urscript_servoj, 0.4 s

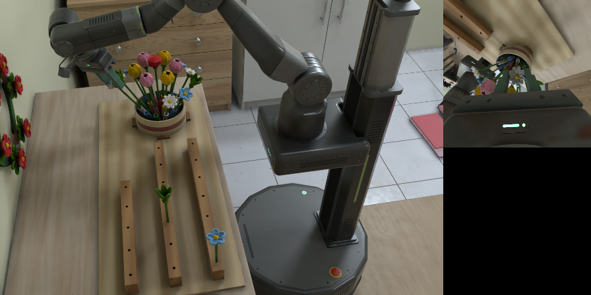R joints 0 51 50 -3 105 -49, 614 -75 194, -43 -5 -90, 69 -66 -29, 34. Torso joints 436. Base. Camera 505 1096 1030, -12 -71 -69, -98 17 0
servoj([-0.0028, 0.8840, 0.8680, -0.0549, 1.8301, -0.8560])
rq_move(176)
set_torso([0.436])
set_base([0.000, 0.000, 0.0000])

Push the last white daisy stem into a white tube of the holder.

servoj([0.0030, 0.8741, 0.9538, -0.0563, 1.7530, -0.8574])
rq_move(181)
set_base([0.000, 0.000, -0.0001])
